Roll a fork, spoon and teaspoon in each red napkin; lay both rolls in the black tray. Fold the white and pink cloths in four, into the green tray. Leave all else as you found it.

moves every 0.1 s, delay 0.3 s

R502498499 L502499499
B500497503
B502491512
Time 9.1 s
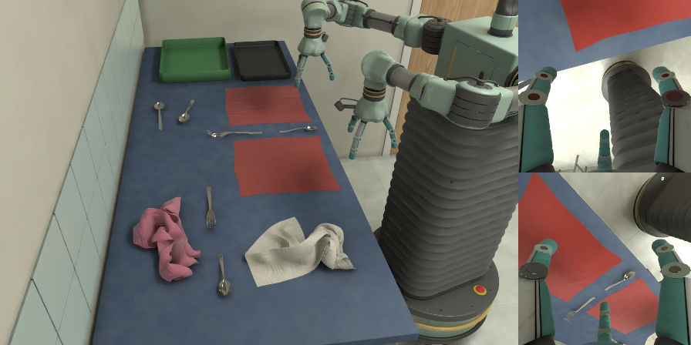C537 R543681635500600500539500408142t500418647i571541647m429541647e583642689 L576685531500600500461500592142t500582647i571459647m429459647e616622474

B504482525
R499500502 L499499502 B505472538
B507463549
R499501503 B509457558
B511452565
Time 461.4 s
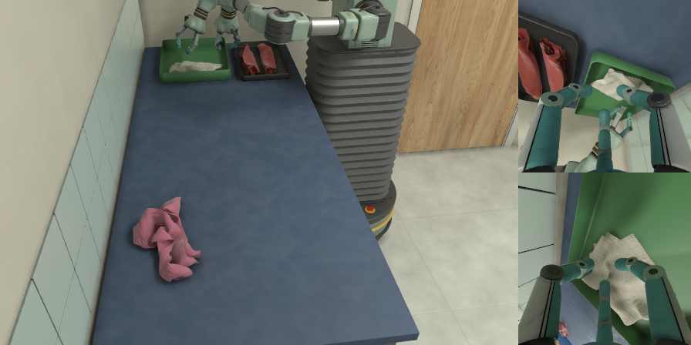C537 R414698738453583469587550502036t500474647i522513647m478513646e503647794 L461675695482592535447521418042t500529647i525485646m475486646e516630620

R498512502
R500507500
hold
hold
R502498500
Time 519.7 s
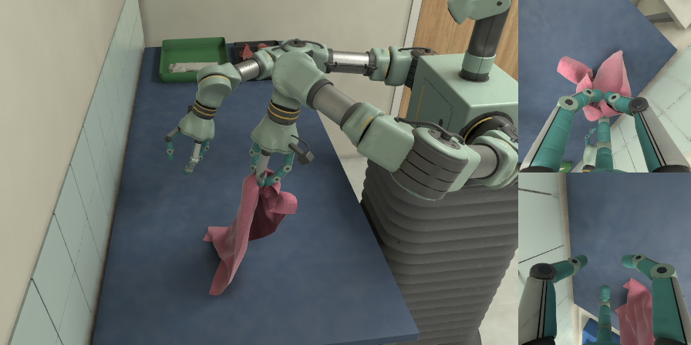C537 R447680500461591485591535476057t500463647i532518647m468518646e524629555 L499646439475597497462487408004t500507647i510495647m490493647e564602394

L491469514498502507500
L490468514498502508500
L490468514498502508500
L490469513498502508500
L492471512499502507500
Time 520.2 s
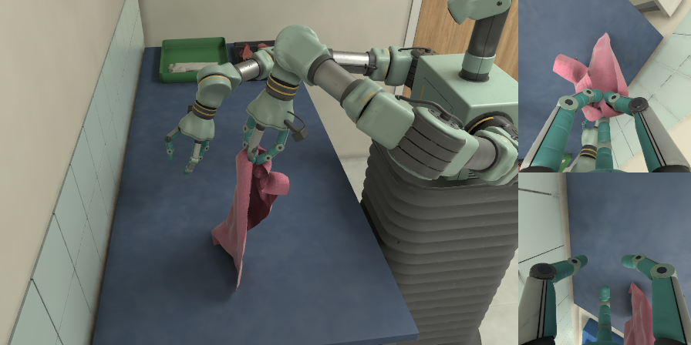C537 R447680500461591485591535476057t500463647i532518647m468518646e524629555 L494634444466594495461482410004t500507647i510495647m490493647e563596399

L493474511499501506500
L494477510499501505500
L494480509499501505500
L495482507499501504500
L496484506499501504500
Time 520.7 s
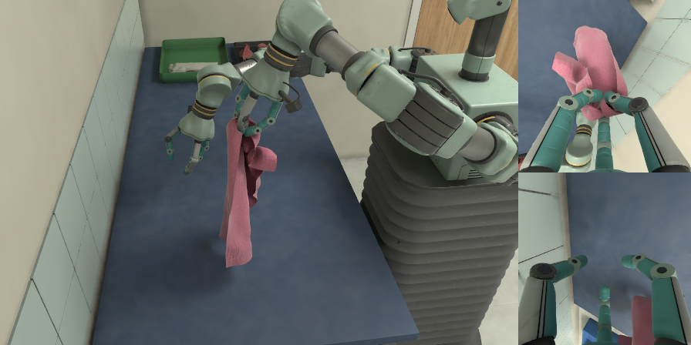C537 R447680500461591485591535476057t500463647i532518647m468518646e524629555 L489620449456590494461475411004t500507647i510495647m490493647e563589406

L498489504
hold
hold
hold
hold
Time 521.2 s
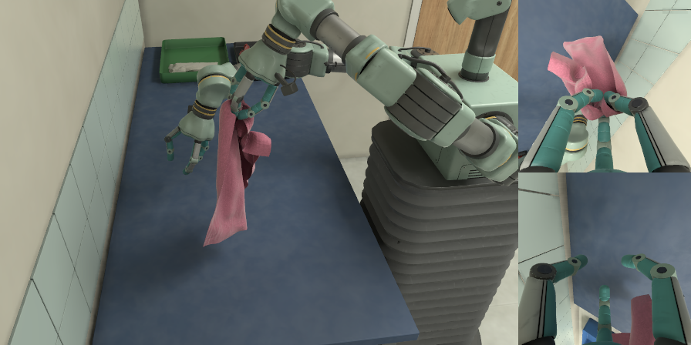C537 R447680500461591485591535476057t500463647i532518647m468518646e524629555 L486613452450587494461472412004t500507647i510495647m490493647e563586410

hold
hold
L501499500
hold
hold
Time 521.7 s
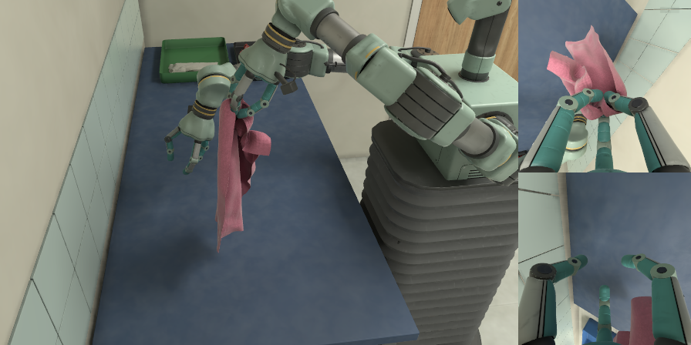C537 R447680500461591485591535476057t500463647i532518647m468518646e524629555 L486613453450586494462471412004t500507647i510495647m490493647e563586411

L502499500
hold
hold
hold
hold
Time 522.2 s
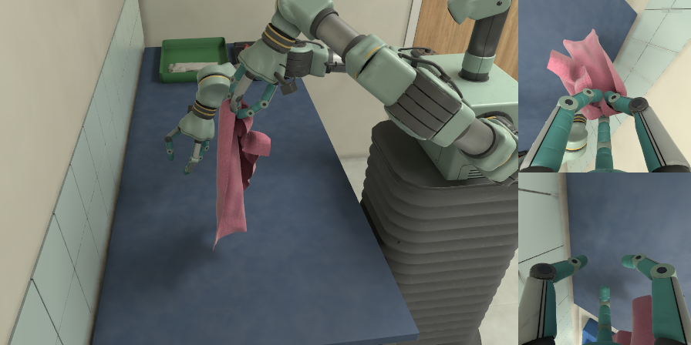C537 R447680500461591485591535476057t500463647i532518647m468518646e524629555 L486613452450586494462471412004t500507647i510495647m490493647e563586410

hold
hold
hold
hold
hold
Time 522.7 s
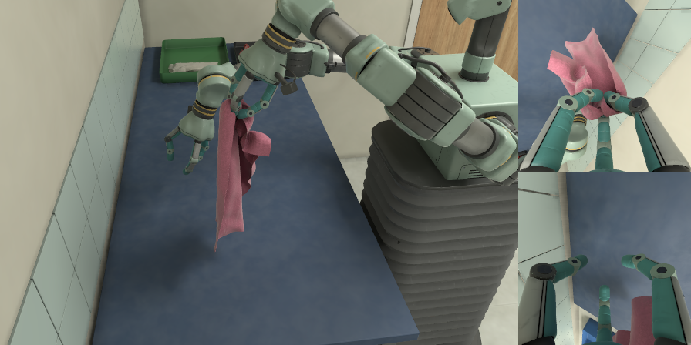C537 R447680500461591485591535476057t500463647i532518647m468518646e524629555 L486613452450586494462471412004t500507647i510495647m490493647e563586410

hold
hold
hold
hold
hold
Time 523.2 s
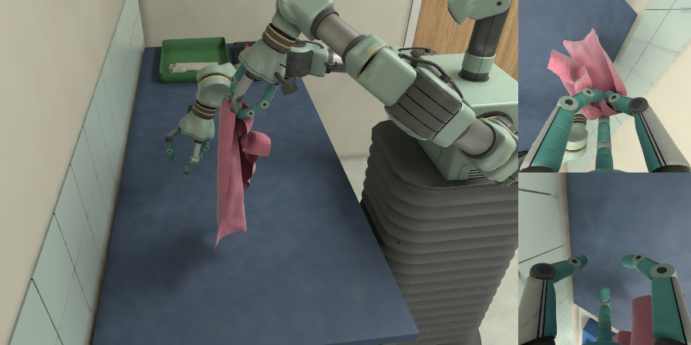C537 R447680500461591485591535476057t500463647i532518647m468518646e524629555 L486613452450586494462471412004t500507647i510495647m490493647e563586410

hold
hold
hold
hold
hold
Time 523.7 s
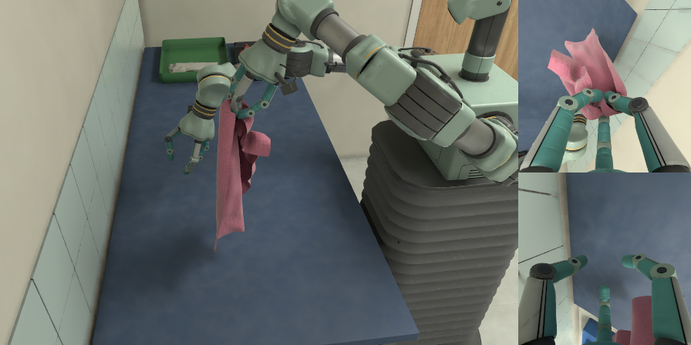C537 R447680500461591485591535476057t500463647i532518647m468518646e524629555 L486613452450586494462471412004t500507647i510495647m490493647e563586410

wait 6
R502498505500501500500 L499499504
R503498510 L497499507
R503498515499502499500 L496499510
R503498517 L495499510500500501500
R503497518500502499500 L495500512
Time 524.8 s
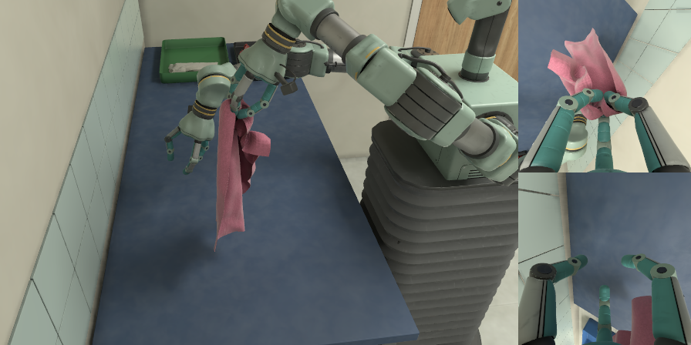C537 R447680501461591485591535475057t500463647i532518647m468518646e524629557 L485613453450586494462472412004t500507647i510495647m490493647e563586411

R503497519500502499500 L494500512500500502500
R503497521500502498500 L493500513
R503497523500502498500 L492500514
R504497525500502498500 L491500516499500501500
R504497527500503498500 L490500517499500502500
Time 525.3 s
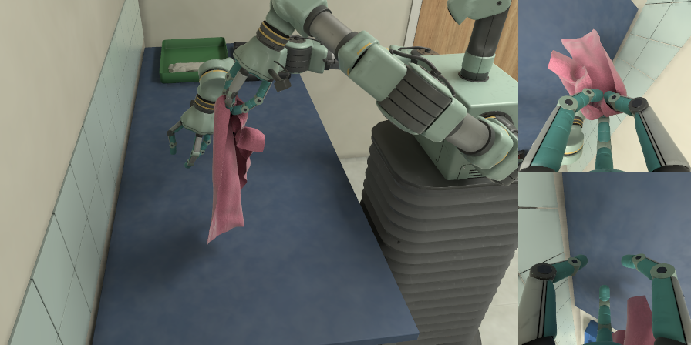C537 R447680508462591486590533473057t500463647i532518647m468518646e524629562 L483613457449586494462471412004t500507647i510495647m490493647e561586415

R504497529500503498500 L490499518
R504497530500503498500 L490500519500500502500
R504497530500503498500 L490500518500500502500
R504497530499503498500 L489500518500500502500
R504497529500503498500 L489500518500500502500
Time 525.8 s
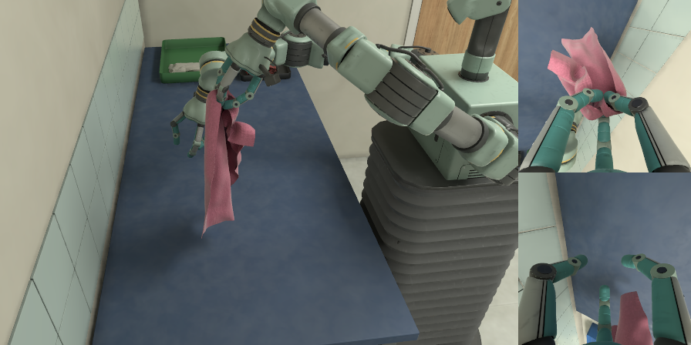C537 R448679520465593487590530469057t500463647i532518647m468518646e525628571 L478614465448585493463470412004t500507647i510495647m490493647e557587423

R504497528500502498500 L490500517500500502500
R504497526500502498500 L491500516500500502500
R503497524500503498500 L492499514
R503497521 L493499513500501502500
R503497520500502499500 L494500511
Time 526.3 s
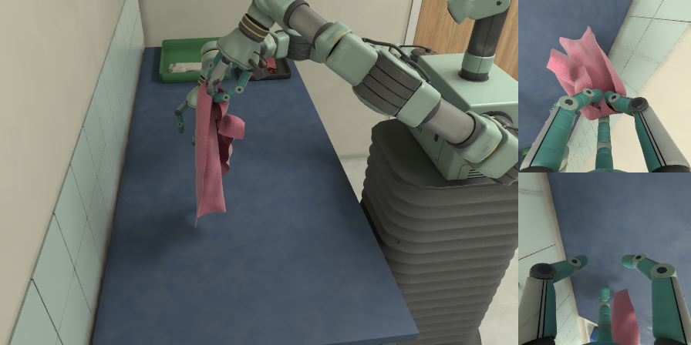C537 R449679534467594488590527465057t500463647i532518647m468518646e528627581 L472614473446584493463469412004t500507647i510495647m490493647e554588432

R503497517500502499500 L494500510
R503497516500502498500 L495500509500500501500
R503498514 L496500509
R503498512500501499500 L496499507
R503498507 L498499504500500501500
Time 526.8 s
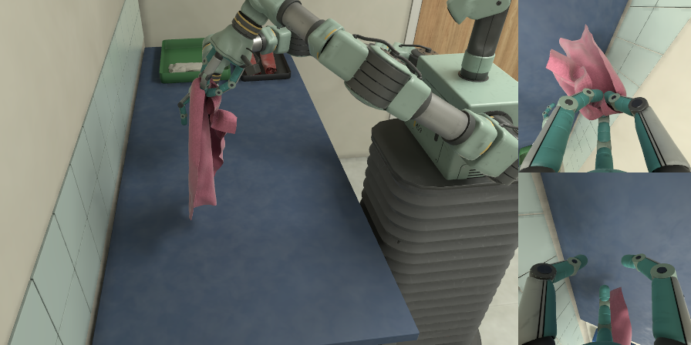C537 R450678544469594489589525462057t500463647i532518647m468518646e530627587 L468615480444582493463468413004t500507647i510495647m490493647e552589440

R502498503
hold
hold
hold
hold
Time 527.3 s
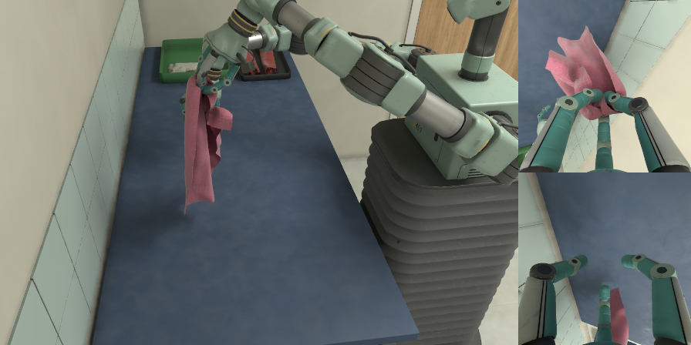C537 R450678549470595489589523460057t500463647i532518647m468518646e531627589 L465615483443582493464467413004t500507647i510495647m490493647e551590445

hold
R502498499
R502498498 L503498498
hold
hold
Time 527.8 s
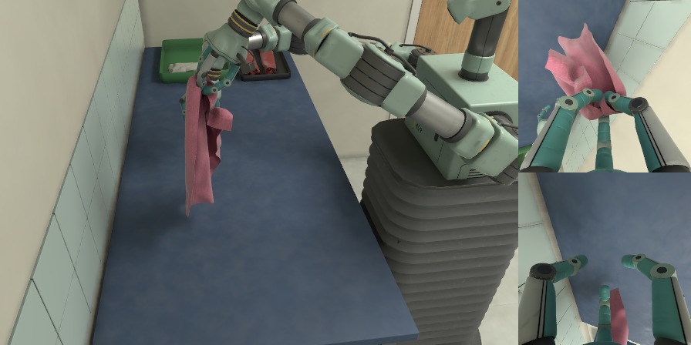C537 R450678549470595489589523460057t500463647i532518647m468518646e531627589 L465615483443582493464467413004t500507647i510495647m490493647e551590444

hold
hold
hold
hold
hold
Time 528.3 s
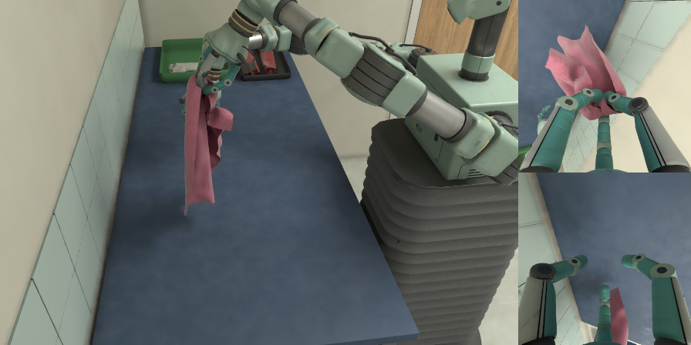C537 R450678549470595489589523460057t500463647i532518647m468518646e531627589 L466615483443582493464467413004t500507647i510495647m490493647e551590444

hold
hold
hold
hold
hold
hold
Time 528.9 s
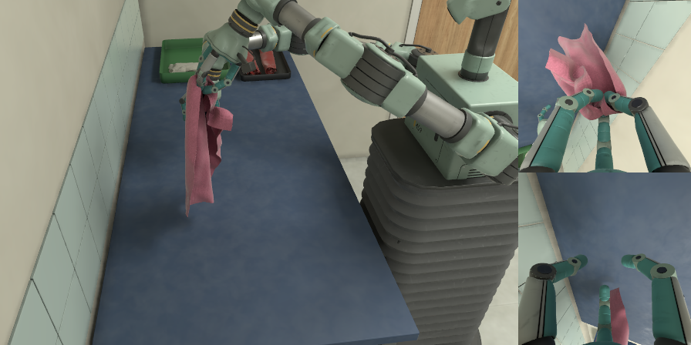C537 R450678549470595489589523460057t500463647i532518647m468518646e531627589 L466615483443582493464467413004t500507647i510495647m490493647e551590444

R503498501 L505504498
R504498502 L508510498500500499500
R505498503500500499500 L510514497500500498500
R505498503 L511515497501500498500
R505498504 L511515497501500498500
R506499504501500499500 L512516497501500497500
R506499504 L513517497500500497500
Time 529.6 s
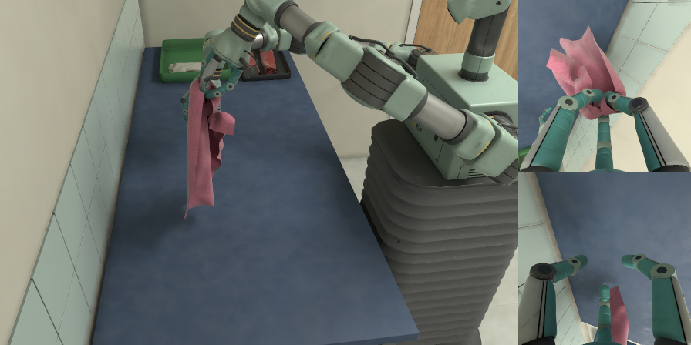C537 R451678550470595489589523461057t500463647i532518647m468518646e531627590 L467618482444582493464467413004t500507647i510495647m490493647e551590441

R506499504500500499500 L514517495500500496500
R507498503500500499500 L517517494500500496500
R507499502500500498500 L519517493501500495500
R508499501500501498500 L522518492501500494500
R508500500500501498500 L523518491501500494500
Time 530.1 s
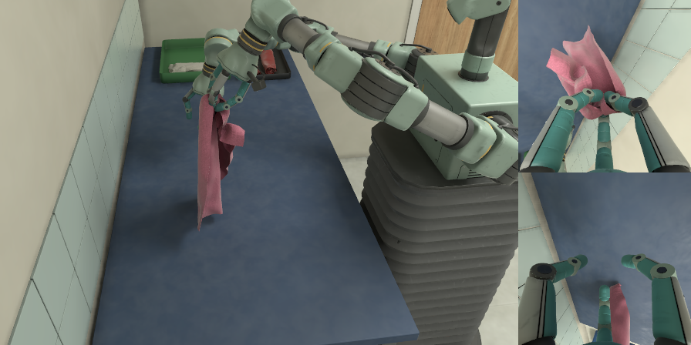C537 R453678552472595490589522461057t500463647i532518647m468518646e532626592 L472626481448585493462470413004t500507647i510495647m490493647e550593435

R508500499500501498500 L525519491501500494500
R509501498500501498500 L526520491501500493500
R509501496500501497500 L527521491501500492500
R509502495501501497500 L528522491501500492500
R509502493501501497500 L529522490501500492500
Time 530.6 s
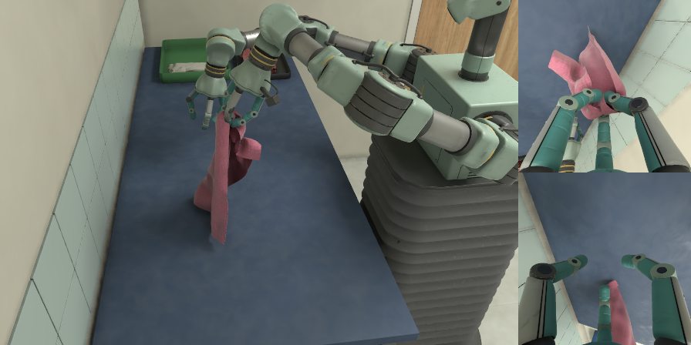C537 R456678553475596490590519460057t500463647i532518647m468518646e533626594 L482635478455589494460474412004t500507647i510495647m490493647e550595426

R509502491501501497500 L530522489502500492500
R509502490501501497500 L530522489502500491500
R509502489501502497500 L530522489501500491500
R508502489501502497500 L530522489501500491500
R507502490501502497500 L530522489501500491500
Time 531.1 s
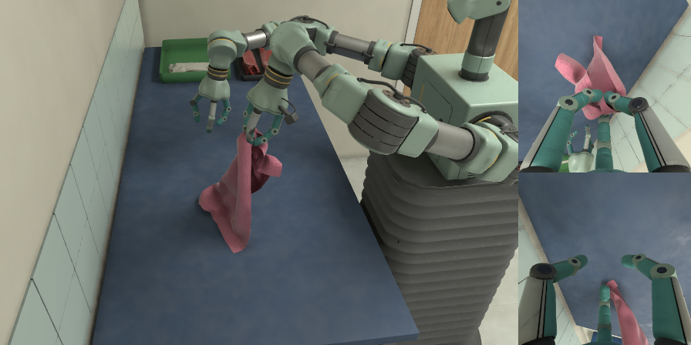C537 R460680550480597491590515458057t500463647i532518647m468518646e532626592 L496647474467594496457481412004t500507647i510495647m490493647e552601415

R507502490501501497500 L530522489501500491500
R507502489502501497500 L530522491501500491500
R506502489 L529521492501500492500
R506502490502501498500 L527520493501500493500
R506502491501501498500 L526519493501500494500
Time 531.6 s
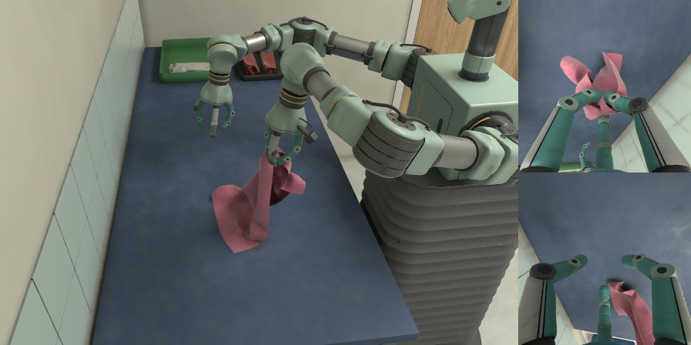C537 R462682546484598493589512456057t500463647i532518647m468518646e531626590 L508657469479598497455488411004t500507647i510495647m490493647e553605409

R506501491501501498500 L525518494501500495500
R505501492501501498500 L524517495501500496500
R505501492 L523516496500500496500
R505501493501501499500 L521515496500500496500
R505501493501501499500 L520514496
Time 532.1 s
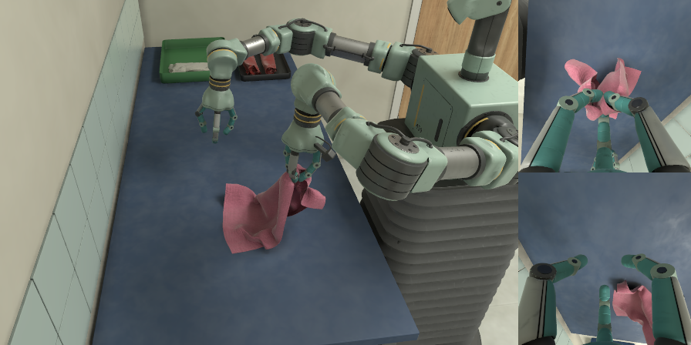C537 R464683542487599495589509455057t500463647i532518647m468518646e530626586 L520667466490599499454494411004t500507647i510495647m490493647e554612402

R504501493 L519513497501500497500
R504501494501500499500 L518512497501500497500
R504500495501500499500 L516512497500500497500
R504500495501500499500 L515511497500500497500
R503500495501501499500 L515510497
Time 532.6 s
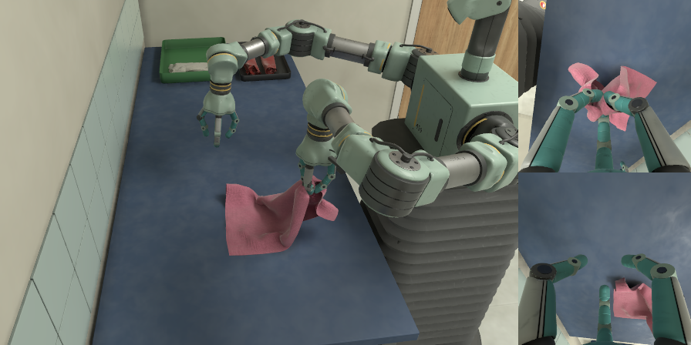C537 R466684538489599497588508454057t500463647i532518647m468518646e529626584 L530674464495600499454497411004t500507647i510495647m490493647e555617398

R503500495 L514509497500500498500
R503500497 L510506498
L505502499500500499500
R502499500
hold
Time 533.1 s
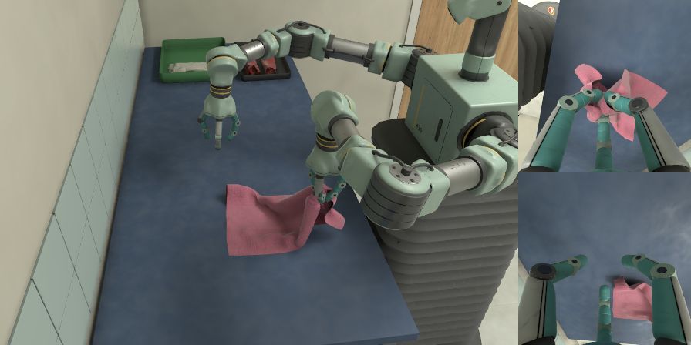C537 R467685536491600499588507453057t500463647i532518647m468518646e528626581 L537680463499600500454499411004t500507647i510495647m490493647e555621396

hold
hold
hold
L501499501
L500499501
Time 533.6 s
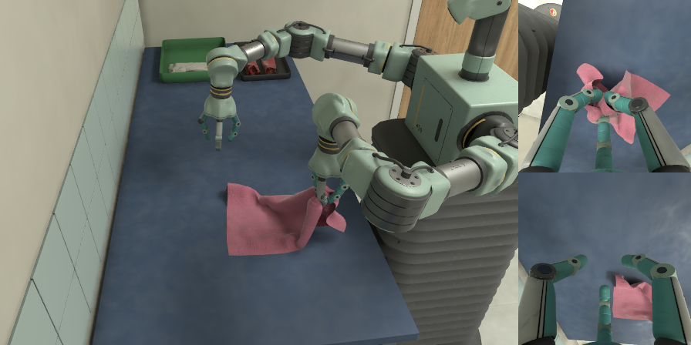C537 R467685536491600499588507453057t500463647i532518647m468518646e528626581 L538680463500600500454500411004t500507647i510495647m490493647e555622395

hold
hold
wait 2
R504500495500501499500 L504504500
R506502489500502499500 L507509500
R509504482500503498500 L509515500
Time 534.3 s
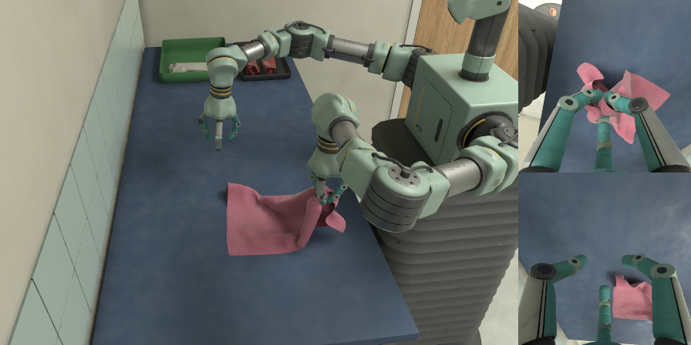C537 R467685536491600499588507453057t500463647i532518647m468518646e528626581 L537681463500600500454500411004t500507647i510495647m490493647e555622395

R510505478500504498500 L511518500
R512506474500505497500 L512522500
R512507472501506497500 L514525500
R513507471501506497500 L515527500
R513507471500506498500 L515527500
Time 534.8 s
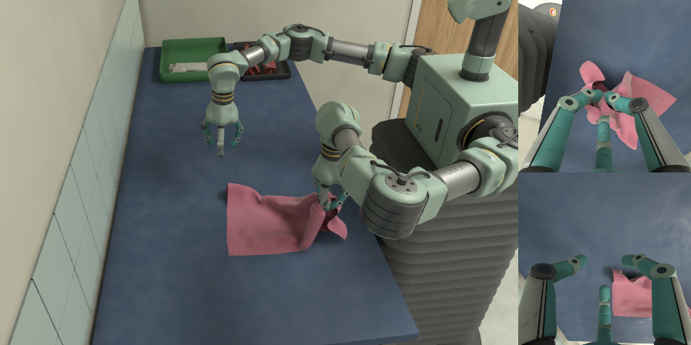C537 R470687529494600499586505450057t500463647i532518647m468518646e527627578 L540687463500600500454500411004t500507647i510495647m490493647e555625395

R513507473500505498500 L514525500
R512506476500505498500 L512522501
R510505480500504498500 L510518501
R508503484500503498500 L508514501
R505502491 L505508501
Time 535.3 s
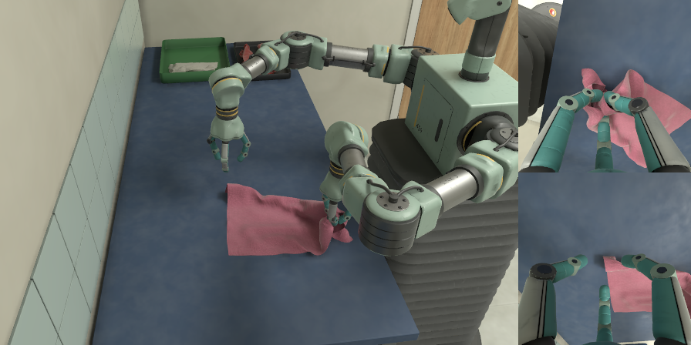C537 R475691516498600500582502442057t500463647i532518647m468518646e525629569 L546699463500600500454500411004t500507647i510495647m490493647e554634394

R503500496
hold
hold
hold
hold
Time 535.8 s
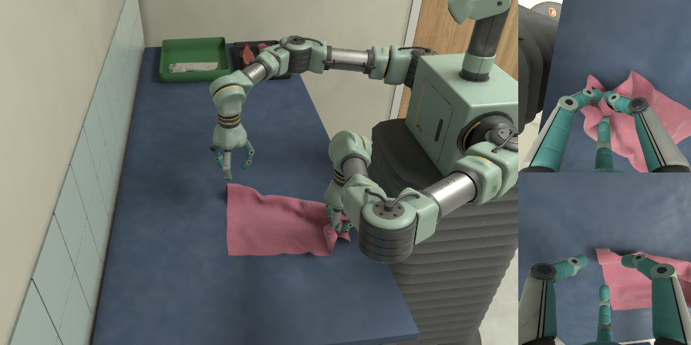C537 R478693510500600500580500439057t500463647i532518647m468518646e524630564 L549704463500600500454500411004t500507647i510495647m490493647e554639394

hold
R501499502
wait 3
L501497500t500480487m525516482
L501496500t500491493i485508489m515510489
L501495500t500513499i506496498m494498498
L502495500t500528500i520488500m480489500
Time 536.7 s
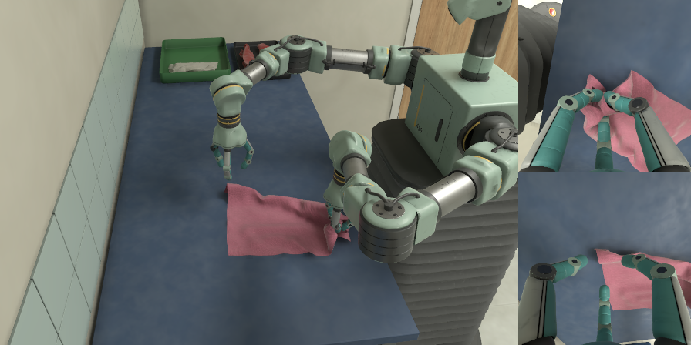C537 R477693511500600500580500439057t500463647i532518647m468518646e524630564 L549704463500600500454500411004t500507647i510495647m490493647e554639394

L502495500t500530501i523485501m476487501
L501495501t500519500m482490501
L501495501t500506500i508495500m492496500
L501495501m498499500
L501494500
